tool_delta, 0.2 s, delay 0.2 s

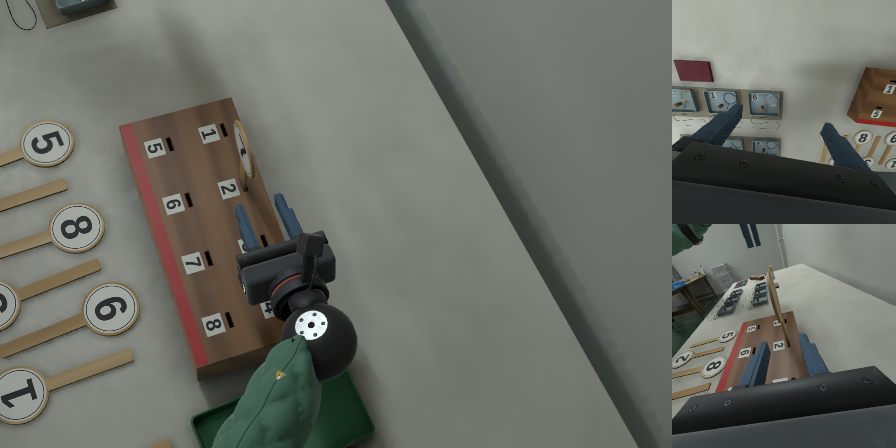R 20 1145 545, -33 26 91, 94 0 34, 41. L -186 1026 940, 0 100 0, 25 0 -97, 110. Camera 1267, 9 90 42, 100 -10 0

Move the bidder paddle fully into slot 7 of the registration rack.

R500500509 L500500500500500500500
